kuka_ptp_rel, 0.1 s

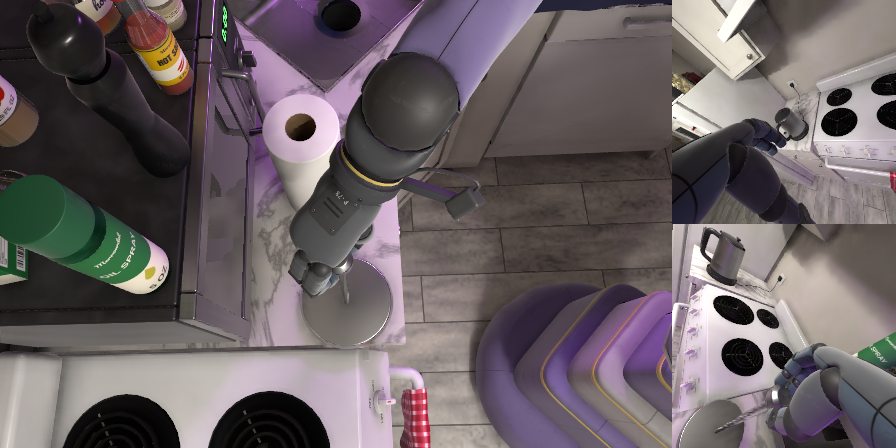R joints 19 116 -37 109 -80 31 -167, 385 -554 287, 0 -1 -100, 100 -8 0, 24, tips 16 21 105, 26 60 106, 7 60 106. L joints 123 4 -82 85 84 -97 80, 436 -49 511, 0 0 -100, -100 0 0, 83, tips 17 11 104, 26 -92 107, 7 -92 107. Torso joints 519. Camera 458 -449 800, -18 -25 -95, -69 72 -5

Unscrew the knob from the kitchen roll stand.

R: PTP_REL {A1 0.06, A2 -0.01, A3 -0.04, A4 0.01, A5 -0.03, A6 0.02, A7 0.02}
R: GRIP(27.9)
R: SET_thumb({thumb_x 0.0, thumb_y -2.2, thumb_z 0.1})
R: SET_index({index_x 0.0, index_y 2.2, index_z 0.1})
R: SET_middle({middle_x 0.0, middle_y 2.2, middle_z 0.1})
